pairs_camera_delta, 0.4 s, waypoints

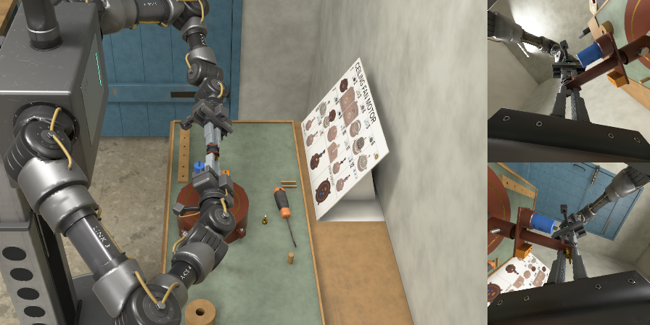R -75 -2 1504, -5 -68 73, -51 -61 -61, 14. L -77 -46 1549, 6 68 -73, 68 51 53, 11. Base. Camera 1294, 4 -73 -69

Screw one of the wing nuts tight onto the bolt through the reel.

R: position x=+0 y=-1 z=+0 rotation rx=-2.6 ry=-31.2 rz=+32.8 grip=-14 | L: position x=-2 y=+1 z=-1 rotation rx=+2.0 ry=+25.8 rz=-26.7 grip=-11 | base forward=+0 left=+0 turn_left=+0.0
